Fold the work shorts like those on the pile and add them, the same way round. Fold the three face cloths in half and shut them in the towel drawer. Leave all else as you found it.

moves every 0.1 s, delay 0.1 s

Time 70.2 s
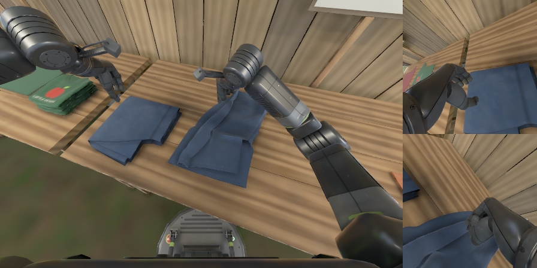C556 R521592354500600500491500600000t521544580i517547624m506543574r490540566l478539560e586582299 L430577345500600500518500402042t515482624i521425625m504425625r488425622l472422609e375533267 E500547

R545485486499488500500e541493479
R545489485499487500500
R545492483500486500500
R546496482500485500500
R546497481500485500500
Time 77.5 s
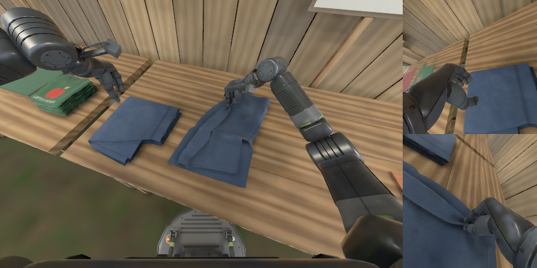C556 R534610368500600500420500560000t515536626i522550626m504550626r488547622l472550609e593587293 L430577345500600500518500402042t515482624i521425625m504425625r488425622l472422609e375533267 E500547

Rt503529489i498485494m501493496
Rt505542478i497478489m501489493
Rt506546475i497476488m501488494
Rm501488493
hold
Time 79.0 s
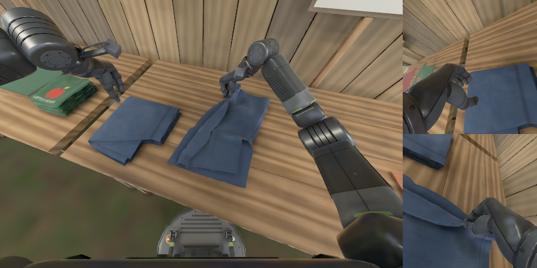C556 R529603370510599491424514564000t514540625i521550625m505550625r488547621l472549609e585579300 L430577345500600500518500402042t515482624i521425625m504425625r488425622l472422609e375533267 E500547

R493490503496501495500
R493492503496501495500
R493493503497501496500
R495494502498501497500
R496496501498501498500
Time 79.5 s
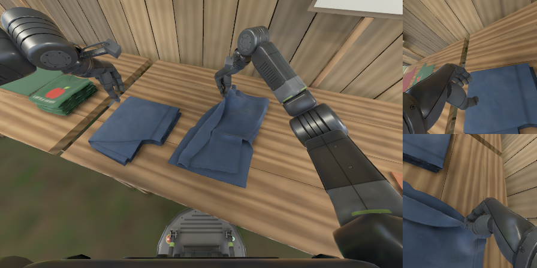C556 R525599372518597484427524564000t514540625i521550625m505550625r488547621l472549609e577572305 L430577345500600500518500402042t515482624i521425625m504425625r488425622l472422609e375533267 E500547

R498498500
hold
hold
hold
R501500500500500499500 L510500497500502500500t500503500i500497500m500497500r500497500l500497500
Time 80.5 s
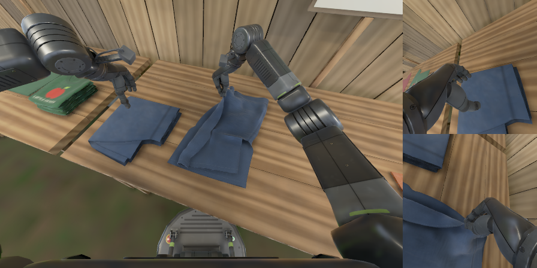C556 R524600373522596480429529563000t514540625i521550625m505550626r488547621l472549609e573570306 L441578342500600500508500400075t515498625i521408625m504408625r488408622l473409608e378533271 E500547

R499504500499500498500 L538506489500510500500r500488499l499489495
R499504500498500498500 L538507489500510500500i500495499m500494500
R499504500498500497500 L537508489500509500500l499496498
R499504500498500497500 L537508489500509500500
R500504500 L536508489500510500500e518497518
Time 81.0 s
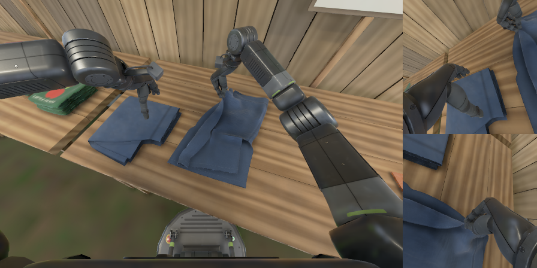C556 R523602373526594477430535562000t514540625i521550626m505550626r488547621l472549609e569569307 L460582337500600500491500400096t515512623i521394624m504394625r488393621l472396603e384531279 E500547

R500504500499500498500 L537509488500510500500e518497518
R500504500498500498500 L536509488501509499500e519498518
R499504500498500497500 L536509488502509499500
R499504500498500498500 L536509488502508499500
R499505499498500498500 L536510487502508499500
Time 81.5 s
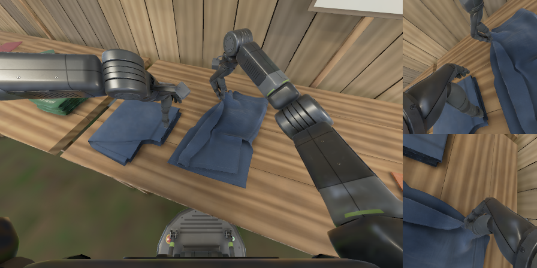C556 R523605374530592474431539561000t514541625i521550626m505550626r488547621l472549609e566568308 L478587332500600501475501403096t515512623i521394624m504394625r488393621l472396602e393530287 E500547

R500505499498500498500 L536511487502508499500
R500504500498500497500 L536512487502508499500
R500504500 L534514488502508499500e525506517
R499504499499500498500 L531517488502508499500e523506515
R500504499498500498500 L523521491502508499500
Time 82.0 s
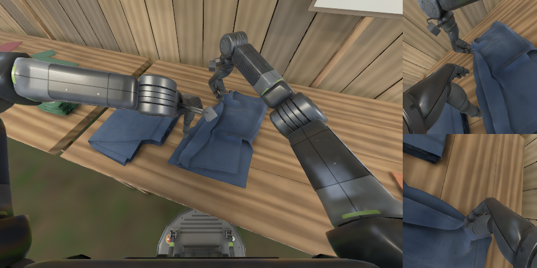C556 R523608374533590471433544560000t514541625i521550626m505550626r488547621l472549609e562567308 L495594326502600504462504408096t515512623i521394624m504394625r488393621l472396602e405532297 E500547

R500503499498500498500 L515525493501506500500
R500502500499500498500 L507523496
R500502499 L503518498500501500500
L501510499
hold
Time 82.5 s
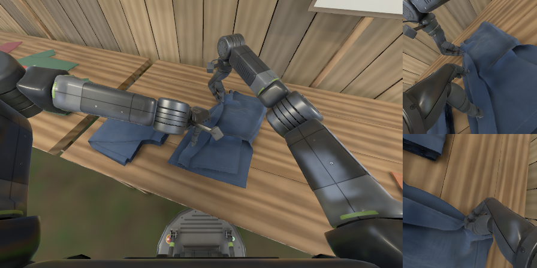C556 R523610374536588469434547559000t514541625i521550626m505550626r488547621l472549609e559566309 L501605324502600505456505411096t515512623i521394624m504394625r488393621l472396602e411539301 E500547

hold
hold
hold
hold
R500499499
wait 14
L502501499
L503504498
L504507498499500501500
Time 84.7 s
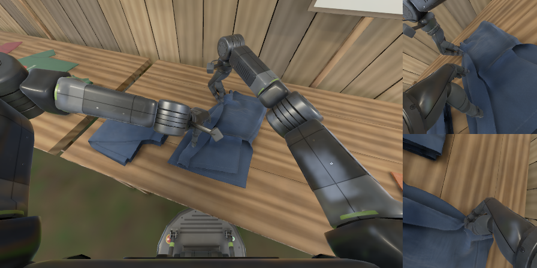C556 R523610374535588469434547559000t514541625i521550626m505550626r488547621l472549609e559566309 L501605324503600505456506411096t515512623i521394624m504394625r488393621l472396602e411540301 E500547

L504508498498500501500
L504509499
L501510499499501501500
L497507501
L494504502500500500500e495500498
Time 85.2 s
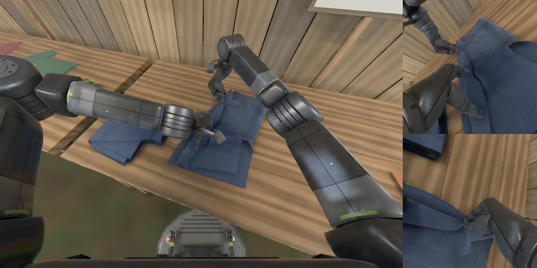C556 R523610374535588469434547559000t514541625i521550626m505550626r488547621l472549609e559566309 L502610324501600503455503411096t515512623i521394624m504394625r488393621l472396602e413542303 E500547

L492500504
L491499505t500501500
L490499505
L490500505
L490499505
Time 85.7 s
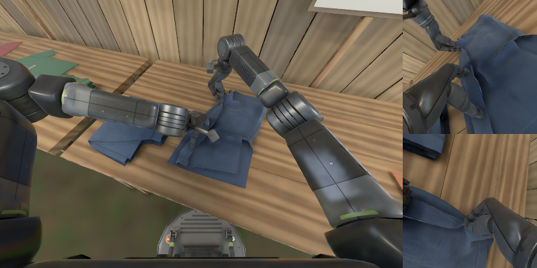C556 R523610374535588469434547559000t514541625i521550626m505550626r488547621l472549609e559566309 L498611326501600503455503411096t515513623i521394624m504394625r488393621l472396602e410542301 E500547

L491499504
L491499504
L492499503
L494499503
L495499502
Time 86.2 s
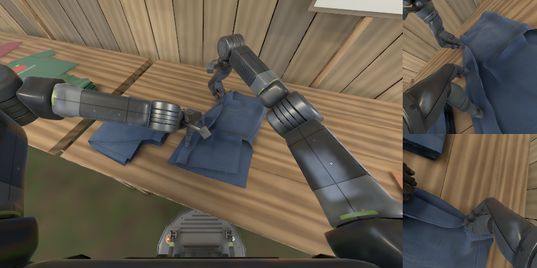C556 R523610374535588469434547559000t514541625i521550626m505550626r488547621l472549609e559566309 L494611329501600503455503411096t515513623i521394624m504394625r488393621l472396602e405542299 E500547

hold
L499499500
hold
hold
L500496499
L500492499
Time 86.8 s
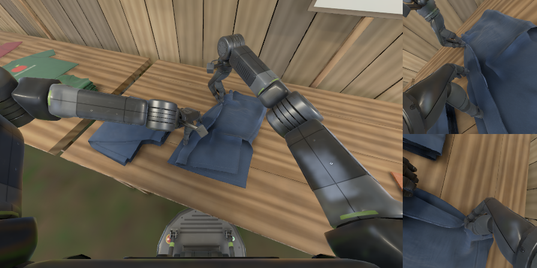C556 R523610374535588469434547559000t514541625i521550626m505550626r488547621l472549609e559566309 L492611330501600503455503411096t515513623i521394624m504394625r488393621l472396602e404543298 E500547

L500489500
L500488500500500501500
L500492499501501502500
L502496497502501504500e507492503
L504499496502501505500
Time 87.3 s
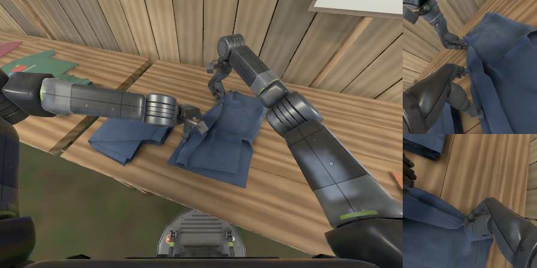C556 R523610374536588469434547559000t514541625i521550626m505550626r488547621l472549609e559566309 L492607330500600503455503411096t515513623i521394624m504394625r488393621l472396602e404540298 E500547

L505499496502501505500
L505499495502501504500
L506499494502501504500
L506499493502501505500
L507499493502501505500
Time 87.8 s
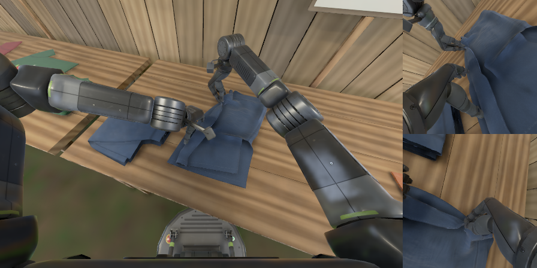C556 R523610374535588469434547559000t514541625i521550626m505550626r488547621l472549609e559566309 L494607327491599507453502412096t515513623i521394624m504394625r488393621l472396602e410537301 E500547

L507499494502501504500
L507499494502501504500
L506499494502500504500
L506499494502500505500
L505499495502501505500
